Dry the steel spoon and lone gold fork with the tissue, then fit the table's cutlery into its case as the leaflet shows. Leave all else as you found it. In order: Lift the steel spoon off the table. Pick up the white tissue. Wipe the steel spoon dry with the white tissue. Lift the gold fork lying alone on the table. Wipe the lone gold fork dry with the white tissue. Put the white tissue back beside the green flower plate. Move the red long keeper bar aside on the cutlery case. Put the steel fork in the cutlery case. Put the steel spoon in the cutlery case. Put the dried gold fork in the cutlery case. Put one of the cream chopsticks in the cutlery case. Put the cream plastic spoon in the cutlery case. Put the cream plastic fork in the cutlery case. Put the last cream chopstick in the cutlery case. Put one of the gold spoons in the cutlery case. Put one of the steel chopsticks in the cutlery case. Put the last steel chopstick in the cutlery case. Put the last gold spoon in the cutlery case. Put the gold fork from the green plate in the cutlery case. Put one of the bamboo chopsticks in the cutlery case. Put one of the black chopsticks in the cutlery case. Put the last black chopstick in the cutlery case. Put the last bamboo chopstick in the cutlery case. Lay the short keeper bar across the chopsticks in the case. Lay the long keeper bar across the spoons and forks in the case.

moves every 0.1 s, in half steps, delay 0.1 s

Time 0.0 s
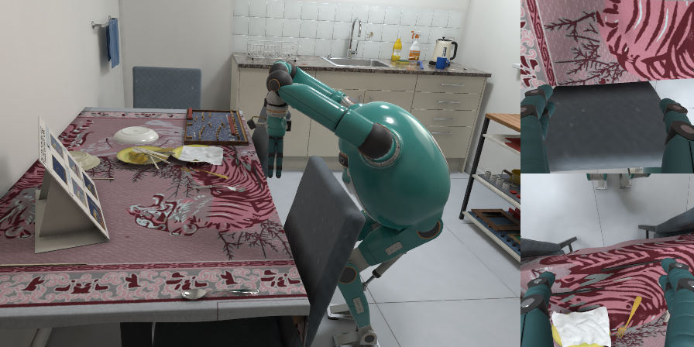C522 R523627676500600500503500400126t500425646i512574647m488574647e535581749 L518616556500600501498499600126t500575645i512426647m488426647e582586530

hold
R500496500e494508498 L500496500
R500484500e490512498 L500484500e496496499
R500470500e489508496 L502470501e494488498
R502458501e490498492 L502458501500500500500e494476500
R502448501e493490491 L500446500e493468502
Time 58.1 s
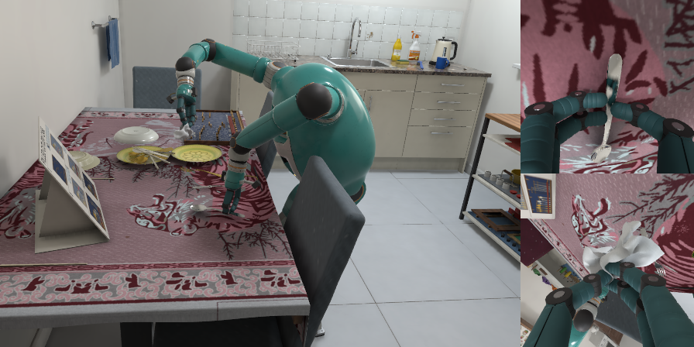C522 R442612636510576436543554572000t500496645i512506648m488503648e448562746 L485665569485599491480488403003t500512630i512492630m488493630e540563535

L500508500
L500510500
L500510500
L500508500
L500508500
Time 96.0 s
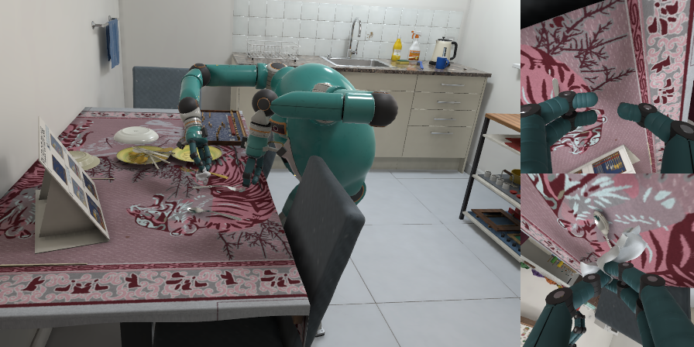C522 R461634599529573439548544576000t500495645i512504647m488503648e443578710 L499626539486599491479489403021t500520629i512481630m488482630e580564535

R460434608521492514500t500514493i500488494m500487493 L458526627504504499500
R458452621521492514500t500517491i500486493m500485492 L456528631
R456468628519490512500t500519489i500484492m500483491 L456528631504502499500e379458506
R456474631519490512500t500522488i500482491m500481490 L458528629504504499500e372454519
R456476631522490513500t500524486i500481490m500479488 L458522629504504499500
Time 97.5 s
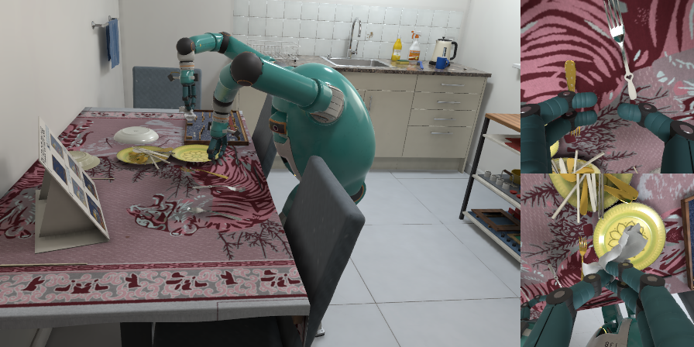C522 R436611702506599490517509598000t500495645i512503647m488502648e468556776 L467649641490599501470498405022t500520629i512481630m488482630e489556581

R494490592515494508500 L477564567503502500500
R495494563511496506500 L485546543
R497496538507498505500t500521488i500483492m500481490 L490528525501502501500
R499498517504498502500t500515492i500488494m500486493 L494512511
Rt500513494i500490496m500488494 L497504503
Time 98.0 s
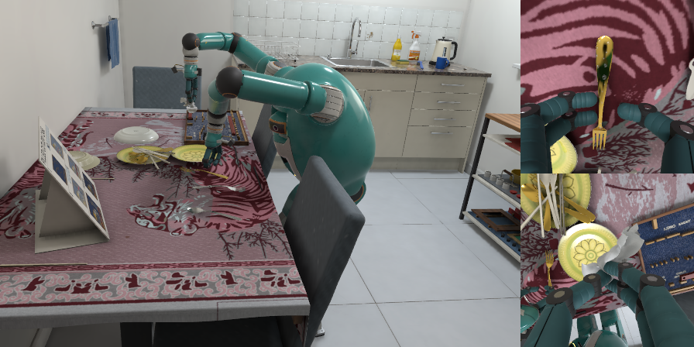C522 R434609721500600499513501599000t500495645i512503647m488502648e475557783 L462661655491600502469499405022t500520629i512481630m488482630e483565591

R500500500
hold
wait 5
L500502500
L501506501
L501510501
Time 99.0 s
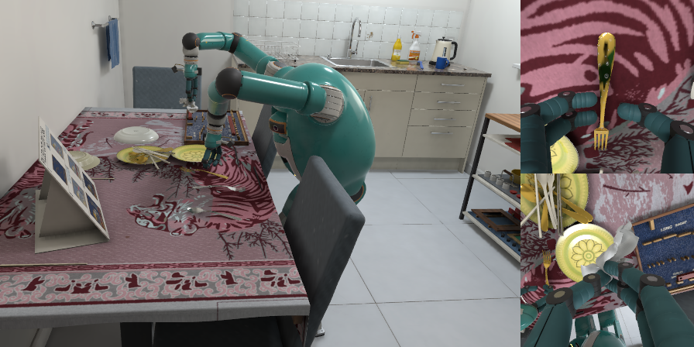C522 R434609721500600500512500599000t500495646i512503647m488503648e475557783 L462662655490599503469499405022t500520629i512481630m488482630e482566592

L501512501
L501512501e498502504
L501510501500502500500e498500504
L500510500e499504501
L501512499e499506501
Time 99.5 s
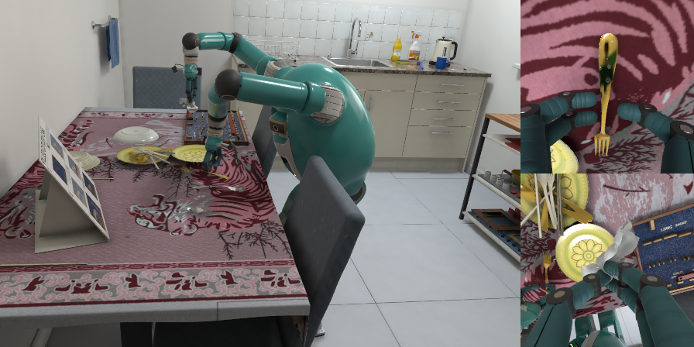C522 R434609721500600500512500599000t500495646i512503647m488503648e475558783 L462665656490599503468499405022t500520629i512481630m488482630e482567593

L500510500
L501510501
L501510501
L501510501
L501510501
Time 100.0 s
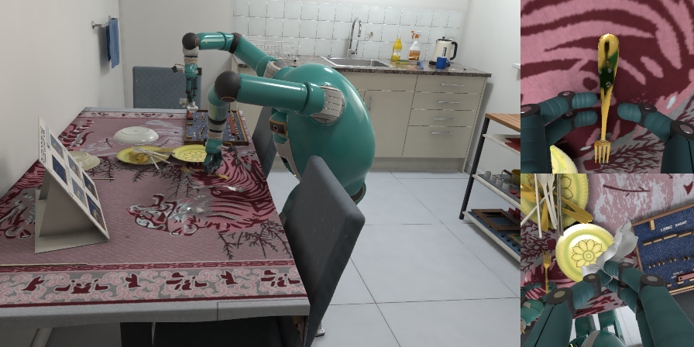C522 R434609721500600500512500599000t500495646i512503647m488503648e475557783 L462668656490599503468499405022t500520629i512481630m488482630e481569594

L500510500501502501500
L500510500
L500510500500500500500
L500510500
L500510500
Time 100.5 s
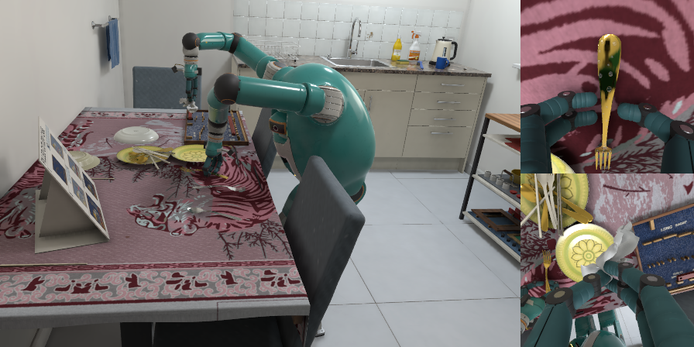C522 R434609721500600500512500599000t500495646i512503647m488503648e475557783 L462670656490599503467500406021t500520629i512481630m488482630e481571594

L500500500i500500501
Li500499502
L499498499i500499502
Li500499502
hold
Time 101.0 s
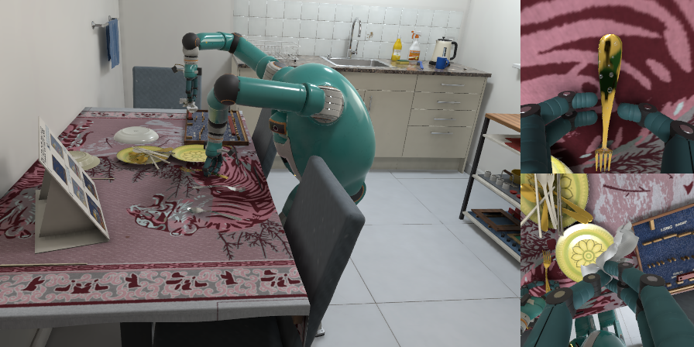C522 R434609721500600500512500599000t500495646i512503647m488503648e475557783 L462670656490599503467500405021t500520629i512481630m488482630e481571594

hold
L500498500
L500496500t500496500i500504500m500504500
L500496500t500495500i500505500m500505500
Li500506499
Lt500497500i500505499m500505500
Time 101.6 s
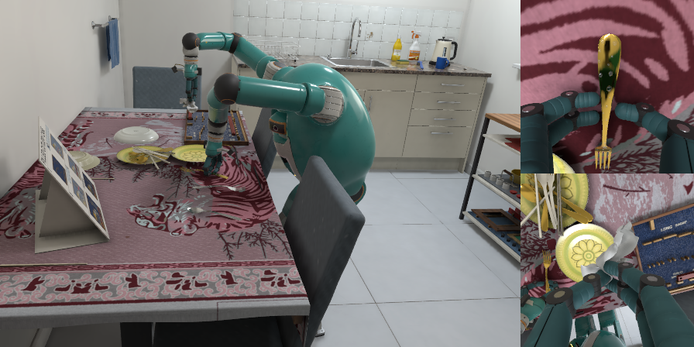C522 R434609721500600500512500599000t500495646i512503647m488503648e475557783 L462670656490599503467499405013t500516629i512485631m488486630e481570594

Lt500497501i500505500m500505500
Li500505500m500505500
Lt500497500i500505500m500505500
Lt500502500i500499500m500505500
Lt500500499i500501499m500501500
Lt500498498i500502498m500501499
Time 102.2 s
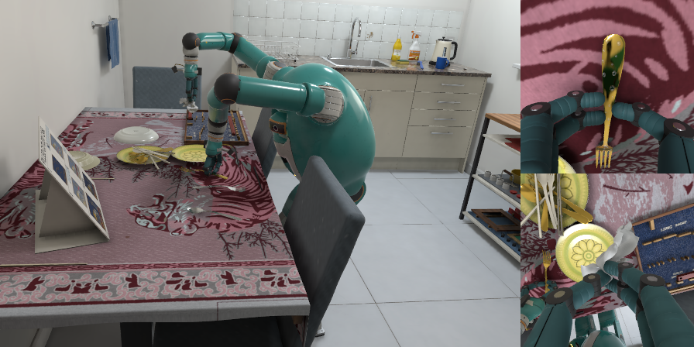C522 R434609721500600500512500599000t500495646i512503647m488503648e475557783 L462669656490599503467500405007t500514630i512489631m488491631e481570594

Lt500495497i500504498m500501498
L500498500t500496499
L500494500t500497499
L500488500
L500480500i500502500m500502499
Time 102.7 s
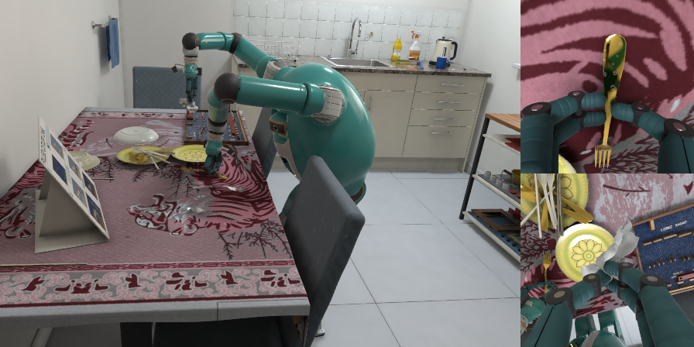C522 R434609721500600500512500599000t500495646i512503647m488503648e475557783 L462668656490599503467499405004t500513629i512491630m488492630e481569593

L500470500t500497499
L500460500
L500454500m500503499
L500458500
L500474500
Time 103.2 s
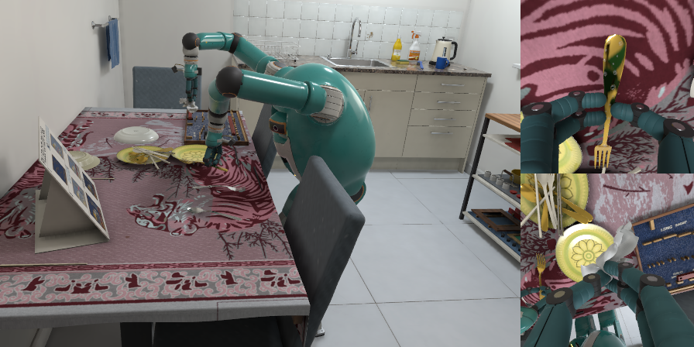C522 R434609721500600500512500599000t500495646i512503647m488503648e475557783 L463659656490599503467500405004t500512629i512491630m488492630e483565592

hold
hold
hold
E491494
E467478
E436457
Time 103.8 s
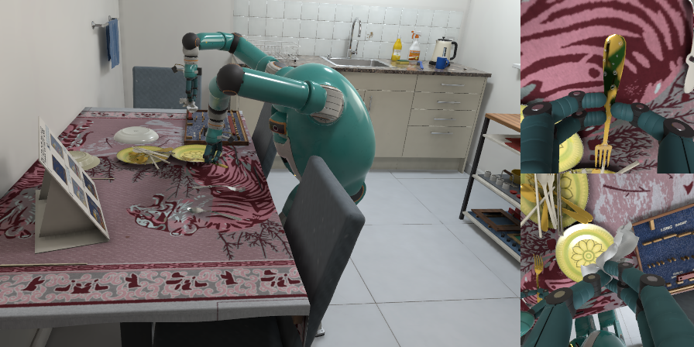C522 R434609721500600500512500599000t500495646i512503647m488503648e475557783 L462657656490599503467499405004t500512630i512491630m488492631e483563591

Li500503500m500504498 E409440
E400434
E413442
E443462
hold
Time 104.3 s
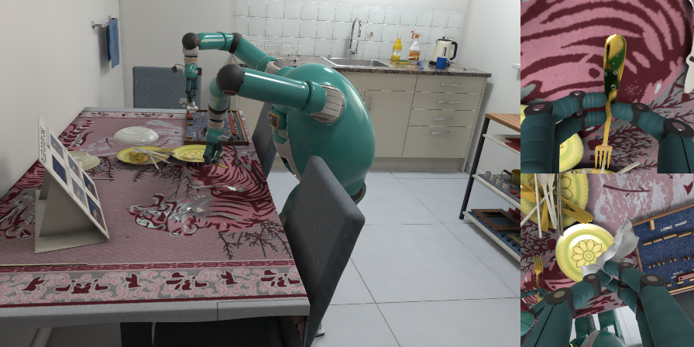C522 R434609721500600500512500599000t500495646i512503647m488503648e475557783 L462657656490599503467499405004t500513630i512491631m488493631e483563591

hold
hold
hold
hold
hold
R495488496491496495500 L497486495505510504500
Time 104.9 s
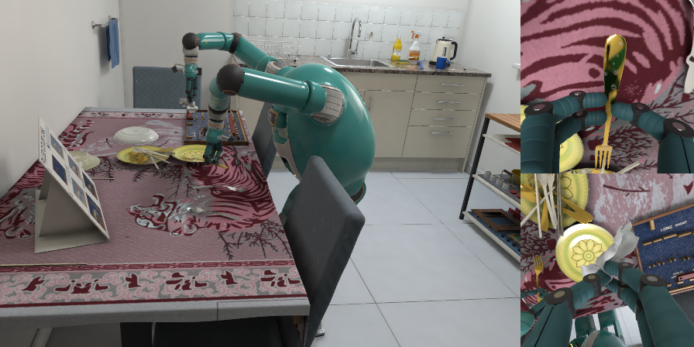C522 R434609721500600500512500599000t500495646i512503647m488503648e475557783 L462657656490599503467499405004t500513630i512492631m488493631e483563591

R488474492479492487500 L493470489514522509500
R478456484461486477500 L485448481524540516500e536474421
R470442476447480468500 L480432472532556523500
R465432465437478467500 L477422467534562530500i500502499m500504497
R465430453430480469500t500514492i500488494m500486493 L475422467535564535500
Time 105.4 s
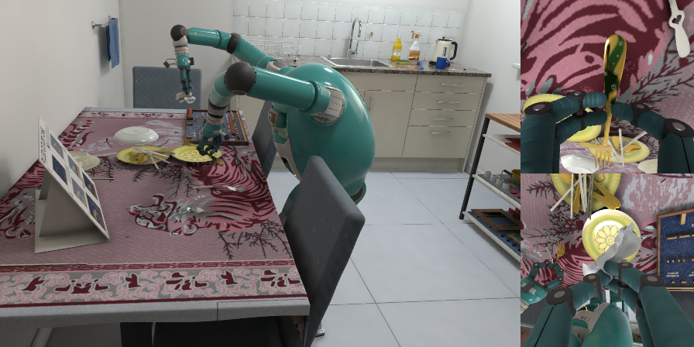C522 R429596715524590464502537593000t500495646i512504647m488503648e472558781 L458642651479593531433510427004t500513630i512492631m488493631e494559569

R469436441430482471500t500517491i500486493m500484492 L474420469533560542500
R474440433430482471500t500519490i500484492m500482491 L474420469532556550500
R478446426431484473500t500521487i500482490m500480489e453524455 L476426471529552554500e571546422
R482450420432488478500t500524485i500480489m500478488 L476434476528548551500e559580435
R486452413433492478500t500526484i500479488m500477487 L476436476528544551500e550590449
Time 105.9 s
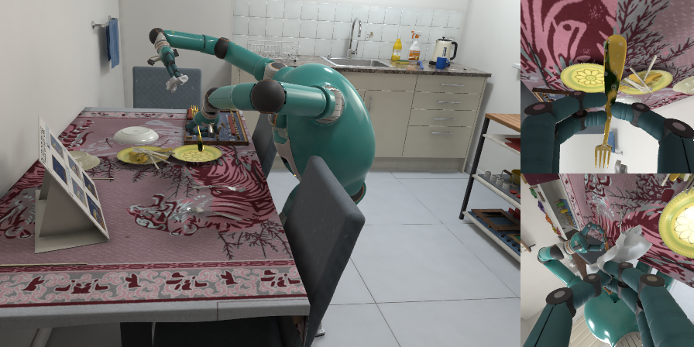C522 R422578696550544425505585553000t500496645i512504647m488503648e460564770 L451621644469567568406488469004t500513630i512492631m488493631e513570546

R490454406437494480500t500525484 L474436475527540553500e544588462
R494458403439496480500 L475434479525536561500
R497462405439498482500 L475432479526528569500
R498472415444502484500 L473430481527522574500
R499478430456502486500 L471428480528520576500
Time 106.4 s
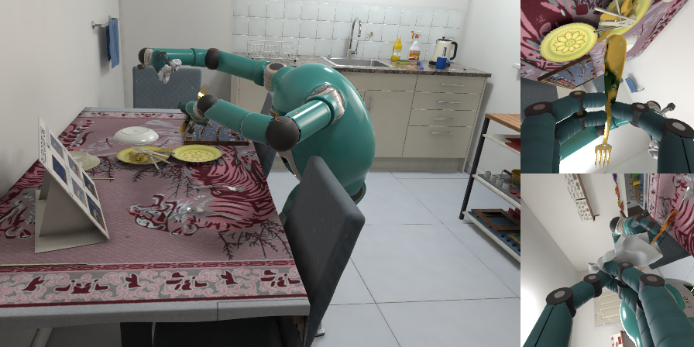C522 R421566672556490418519598501000t500496645i512504647m488503648e451576759 L444602638463529588421440487004t500513630i512492631m488493631e523593540

R500484448470502490500 L470428482527518578500
R499490464479502493500t500523486i500480489m500478488 L468430481527514578500
R500494481489502496500t500517491i500485492m500482491 L469434486528506576500
R500498494494500498500t500512495i500489495m500487494 L472440489528496574500
L476448490526490569500
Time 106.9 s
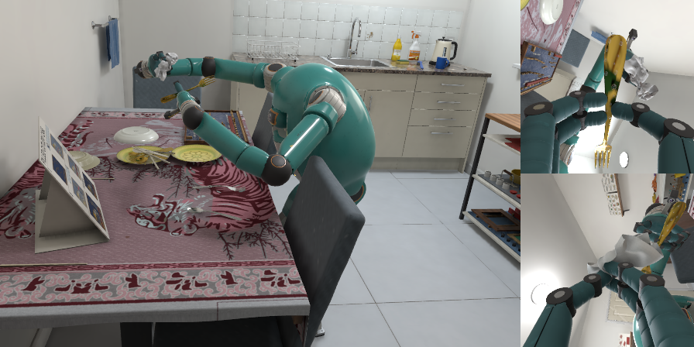C522 R420562663554473420525596484000t500496645i512504647m488503648e449582754 L437584634467486593470408476004t500513630i512492631m488493631e519618549

Rt500512494 L478458491523490558500
R504504493 L483468494517492544500
R512510477 L489480496512494527500
R522518452e495502488 L494488498506496515500
R534526427
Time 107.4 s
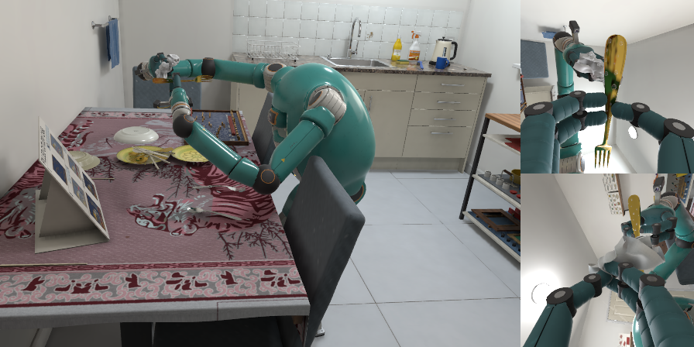C522 R423565658554472421525595484000t500496645i512504648m488504648e448583753 L432575632472458586512409460004t500513630i512492631m488493631e513634567

R540526416
R535518425 L500500500502500501500
R527510443
R518500464 L499500502500500500500
R511494480
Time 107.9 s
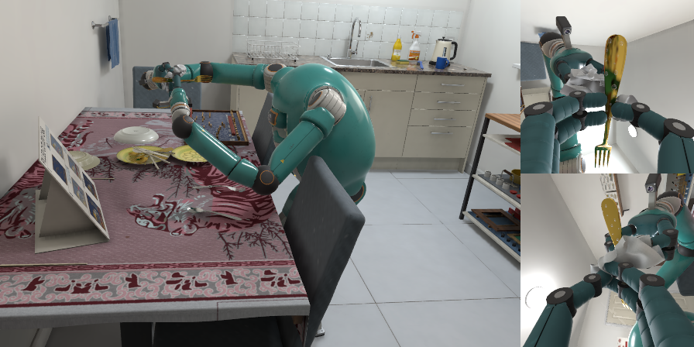C522 R430569642554472421525595484000t500496645i512504648m488504648e446586746 L432574632472457586513410459004t500513630i512492631m488493631e513635568

Lt500495498i500503499m500503499
hold
R498500499
hold
hold
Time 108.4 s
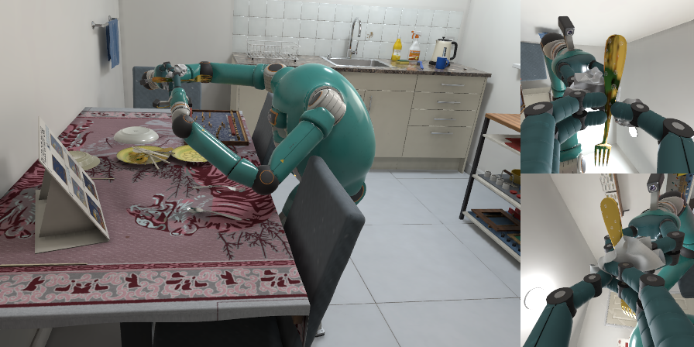C522 R431568640554472421525595484000t500496645i512504648m488504648e445586745 L432574632472458586513409460004t500513630i512491631m488492631e512634568

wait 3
R501502498499500502500
R501504496
R502504494499498502500
R502504492
R505504491
R504504493
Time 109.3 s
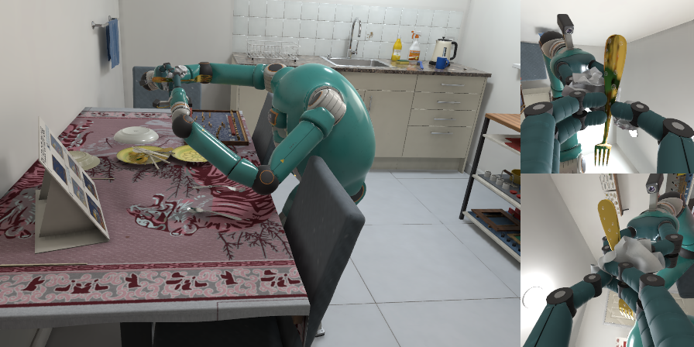C522 R432569639555473421524596484000t500496645i512504648m488504648e445586744 L432574632472458586513409460004t500513630i512491631m488492631e512634568

R504504493
R504504493e499494496
R505504491
R500500500t500515492i500487493m500485492
Rt500516492i500486493m500484492
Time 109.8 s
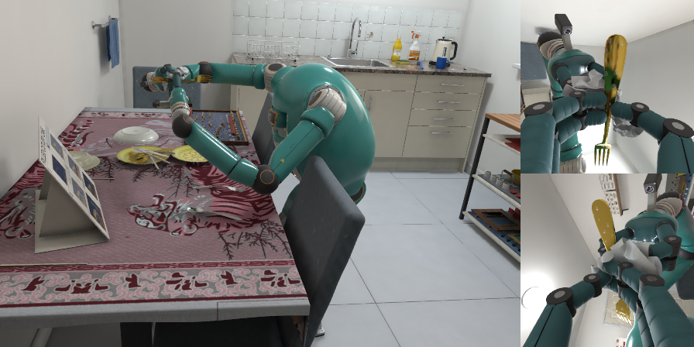C522 R432569637555473421524596483000t500496645i512504648m488504648e445586743 L432574631472458586513409460004t500513630i512491631m488492631e513634568

R499498502
R500498500
hold
L500500500
Rt500513494i500488494m500486493
Rt500512494i500489494m500487493
R501500503
R509496511501492496500
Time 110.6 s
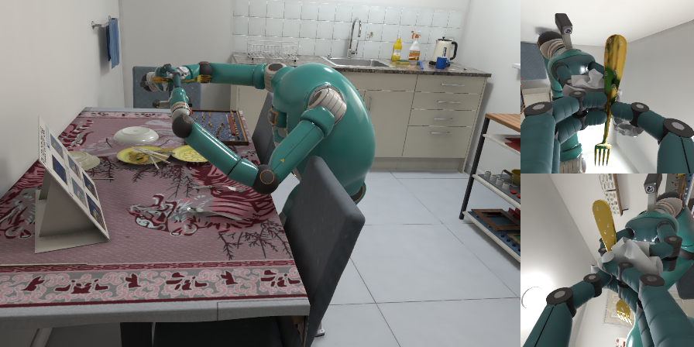C522 R432570637555473421524596484000t500496645i512504648m488504648e445586743 L432574632472458586513409460004t500513630i512491631m488492631e513634568

R519490521504482493500
R534492524506472487500
R546500519507464485500
R542506505504470487500
R526508492m500487494
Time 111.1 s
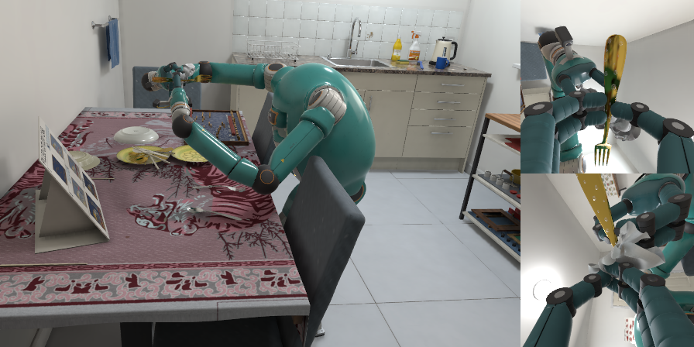C522 R441569642569470433535593495000t500496645i512505648m488504648e444586741 L432574632472458586513409460004t500512630i512491631m488492631e513634568

R504508487498512506500
R484504484495532515500
R471502486493538517500
R465500484493534515500t500513493i500488494m500486493
R457502482497522510500t500516492i500486493m500483492
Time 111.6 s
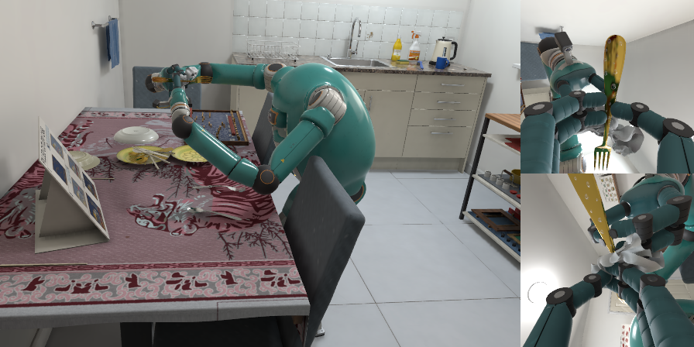C522 R438570639558472423526595485000t500496645i512504647m488504648e446587746 L432575632472458586513409460004t500512630i512491631m488492631e513634568

R452500480t500518490i500484492m500481491
R448500479t500520488i500482490m500480489
R448500479501498498500t500522486i500480489m500478488
R448500479501494496500t500525485i500478488m500476487
R450498478502490494500
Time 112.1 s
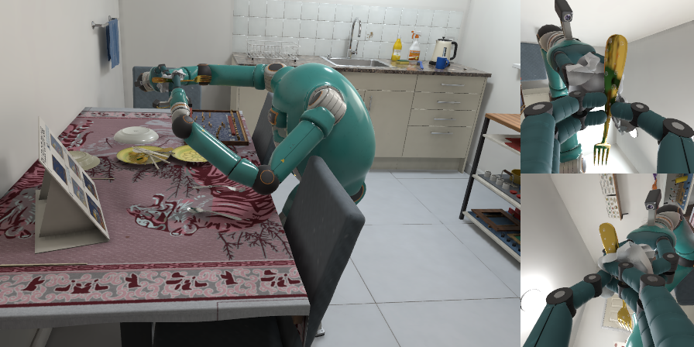C522 R426569635554473420523596483000t500496645i512504647m488504648e444587738 L432575631472457586513409459004t500512630i512491631m488492632e513634568

R460500481501490496500
R473502485
R504500499500502500500e499492510
R536498514499506502500
R552498521499508504500t500522486i500480489m500478488
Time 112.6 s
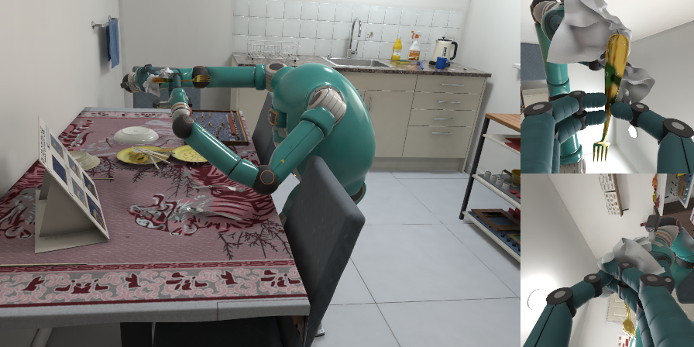C522 R419569632556473422525596485000t500496645i512504647m488503648e443586729 L432575631472457586513410459004t500512630i512491630m488492632e513635567

R555498520499508504500t500517491i500485492m500483491
R555502518t500512495i500489495m500487494
R554502515500498500500t500513493i500488494m500486493
R552502515501494498500t500516492i500486493m500484492
R552502515501490496500t500518490i500484492m500482491
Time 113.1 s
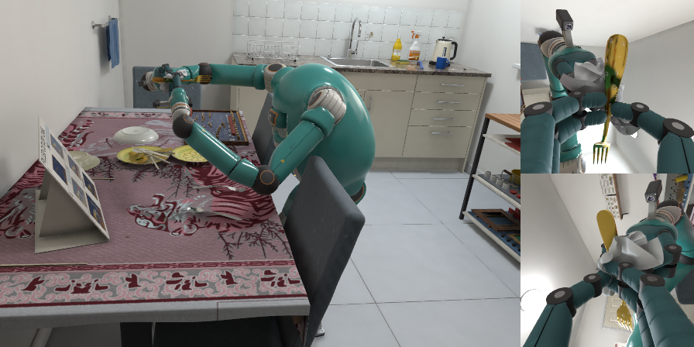C522 R432570636553473420523596483000t500496645i512504647m488504648e445587744 L432574632472458586513409460004t500512630i512491631m488492632e513634567

R544502514504472489500t500520488i500482490m500480489e497496491
R536500512508456482500t500523486i500480489m500478488
R536498514506464487500t500525485i500478488m500476487
R540498519501488496500
R542496526495520509500t500522486i500480489m500478488
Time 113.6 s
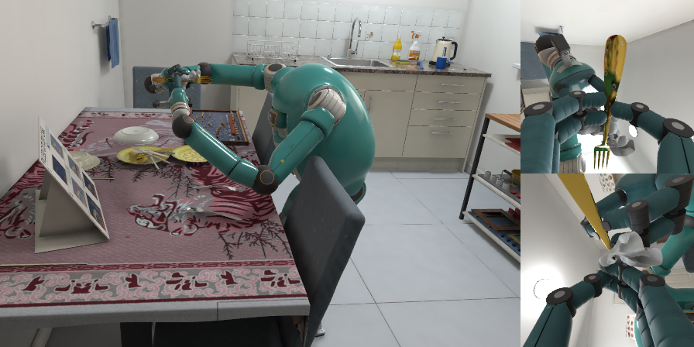C522 R443570641568471432534594494000t500496645i512504647m488503648e445587743 L432575631472458586513409459004t500512630i512491631m488492631e513634568

R542494526492544518500t500517491i500485492m500483491
R543496522491550522500t500512495i500489495m500487494e546486603
R544500519491544520500e544488584
R548502515495530515500
R546504515t500512494
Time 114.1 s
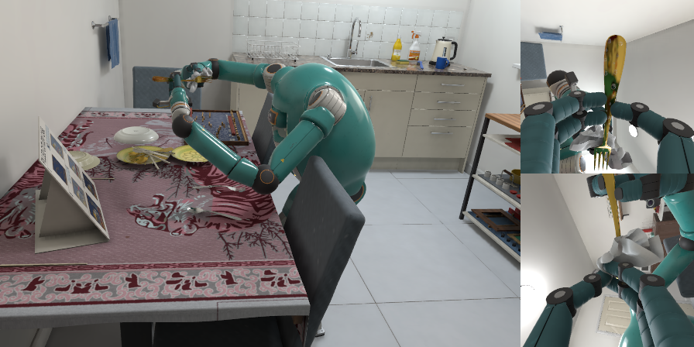C522 R454569646546473415517596479000t500496645i512504648m488504648e454584765 L432574632473458586513409460004t500512630i512491631m488492631e513634568

R525500508499504502500
R495500496500500500500
R470498488501492496500
R455498483502482492500
R452500480506462483500
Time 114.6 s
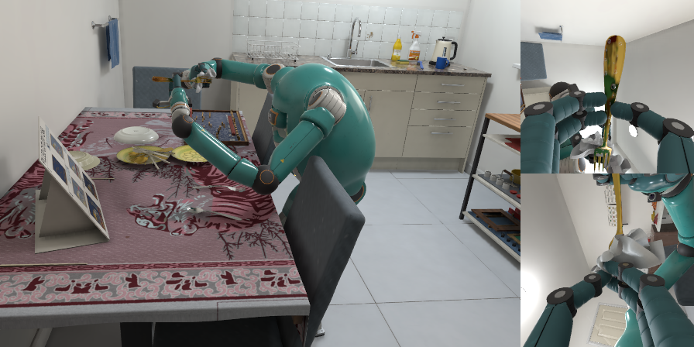C522 R456569647544474414515596478000t500496645i512504648m488504648e454585766 L432574632473458586513409460004t500512630i512491632m488492631e512634568

R452502478510446476500
R456504475512446477500t500513493i500488494m500485493
R460504474507462483500t500516491i500485492m500483491
R463504478501494498500t500518490i500483491m500481490e486500451
R464504480496524511500t500520488i500481490m500480489
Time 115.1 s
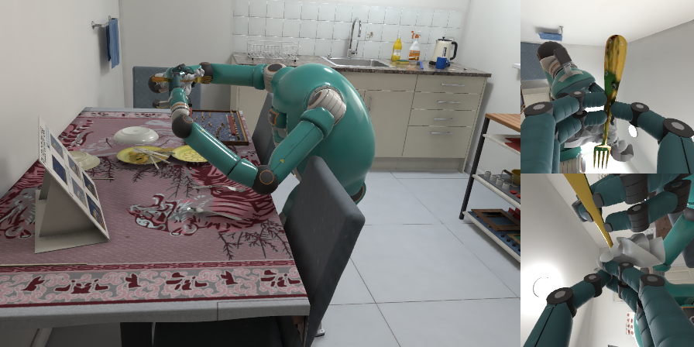C522 R444570641569470434535593495000t500496645i512504648m488504648e445587742 L432574632472458586513409459004t500512630i512491631m488492631e513634568

R465500484493538517500t500519489i500483491m500481490
R466500487493536515500t500516492i500486493m500484492
R478500491497522510500t500518490i500484492m500482491
Rt500517491i500485492
R501502498500502500500t500513493i500488494m500486493
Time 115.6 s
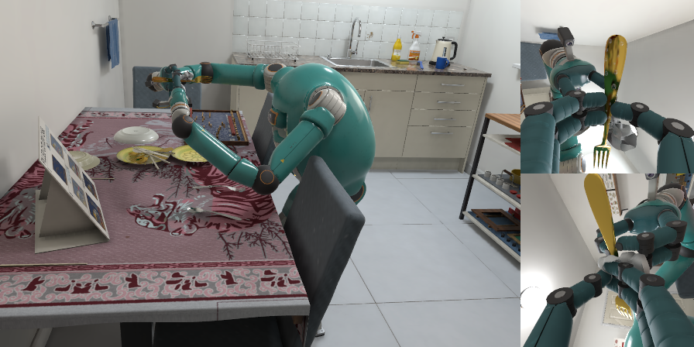C522 R436570638554474420522596483000t500496645i512504647m488504648e446586747 L432574632472458586513409459004t500512630i512491631m488492631e513634568

Rt500516492i500486493m500483492
Rt500518490i500484492m500481491
R501500498t500521488i500482490m500480489
R491500495t500524485i500479488m500477487
R472500489t500525484m500476486
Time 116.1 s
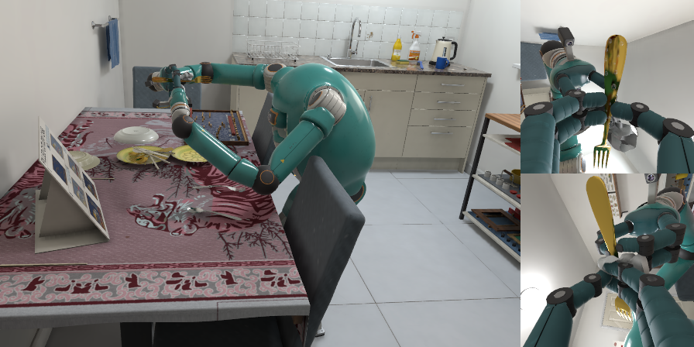C522 R436570638553473420522596483000t500496645i512504647m488504648e446587747 L432574632472458586513409459004t500512630i512491631m488492631e513634568

R456500481
R448500479
R448500479501498498500
R448500479501492496500e489494425
R452500478502490494500
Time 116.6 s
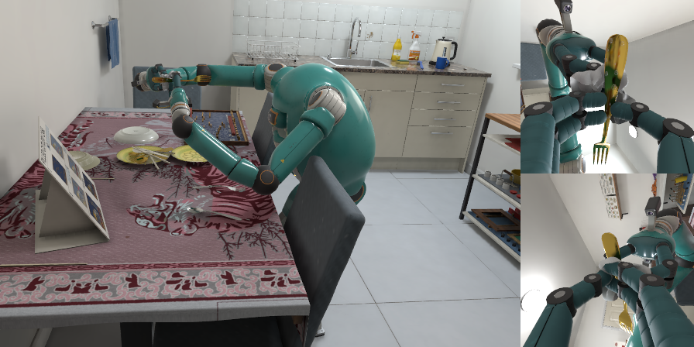C522 R422569633555473421524596484000t500496645i512504647m488503648e443587732 L432574632472457586513409459004t500512630i512491631m488492632e513634568

R463500479502492494500
R484500491501496498500
R517498506499502502500
R543498516499508504500
R554500522499510504500t500523486i500480489m500478488
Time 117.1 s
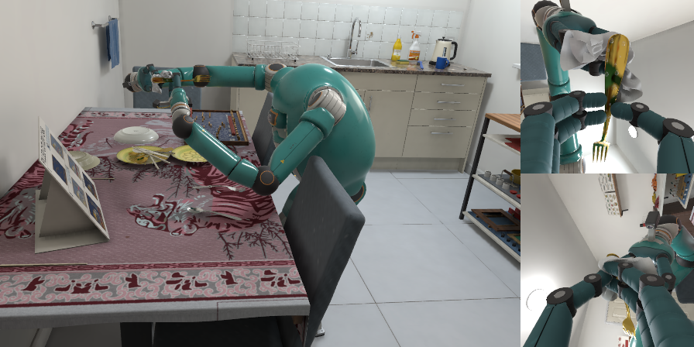C522 R422569633555473421524596484000t500496645i512504647m488503648e443587731 L432574632472457586513409459004t500512630i512491631m488492632e513635567

R555502520499506504500t500517490i500485492m500482491
R555500518t500512495i500489495m500487494e511496556
R554500515500498500500e509494543
R552502515501494498500t500515492i500487493m500485492e510496535
R548504515502484492500t500517490i500485492m500483491
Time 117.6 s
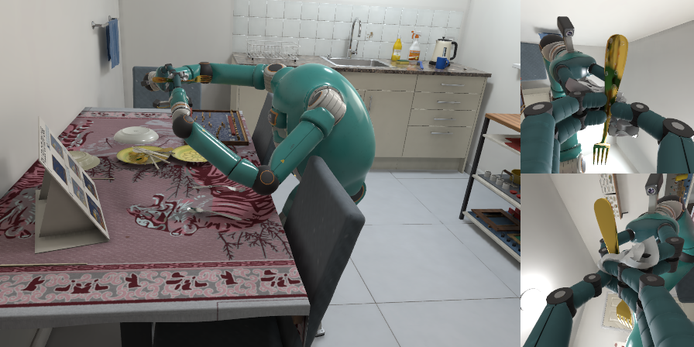C522 R434570637553473420523596483000t500496645i512504647m488504648e445586744 L432574632472458586513409460004t500512630i512491631m488492632e513634567

R540500513505464485500t500520489i500483491m500481490
R536502512508458482500t500522487i500481490m500479488
R537498516506472489500t500524485i500480488m500477487
R539496521500498500500t500525484i500479487m500476486
R542494526494528513500t500523486i500480489m500478488e528486583
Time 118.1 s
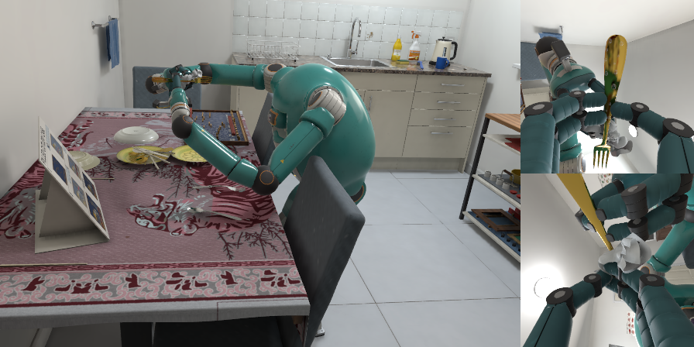C522 R446570642567471432534594493000t500496645i512504647m488503648e446587746 L432574632473457586513409459004t500512630i512491631m488492631e512634568

R542496526491546520500t500518490i500484492m500482491e541484606
R543496522491550522500t500512495i500489495m500487494e547490601
R545502517492540518500e542498577
R549500516496524511500t500512494
R538502512498510506500
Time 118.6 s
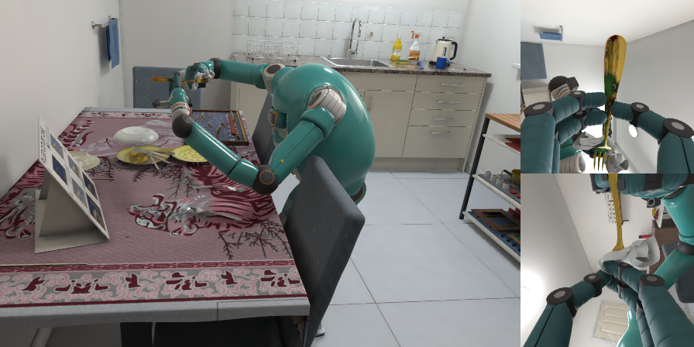C522 R456569647543474414514596478000t500496645i512504647m488504648e455584767 L432574632473458586513409460004t500512630i512491632m488492631e512634568

R514504502
R485500493501496498500
R464498486501490496500
R453498483503478490500
R452500480509456480500
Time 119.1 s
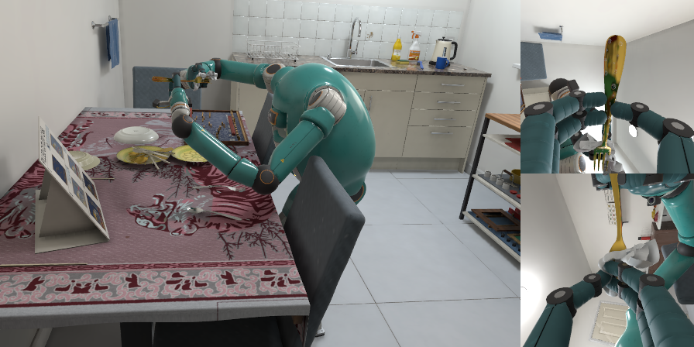C522 R454569646547473416517596479000t500496645i512504647m488504648e454585765 L432574632473458586513409459004t500512630i512491632m488492631e512634568

R462502481509450478500t500513493i500488494m500485493
R477502486507464485500t500516492i500486493m500483492
R499500497501494498500t500515492m500484492
R522496511494532513500t500512494i500489494m500487493e525488561
R539498521491550520500
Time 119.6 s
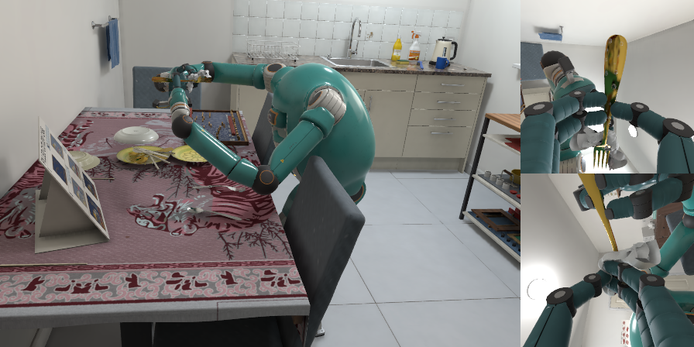C522 R450569644558472423527595485000t500496645i512504648m488504648e449585756 L432575632472458586513409459004t500512630i512491631m488492631e512634568

R546500519494544519500t500513493i500488494m500486493
R548502515496528513500t500512494i500489495
R549502518
R549498524499504502500
R546496527 Li500505497
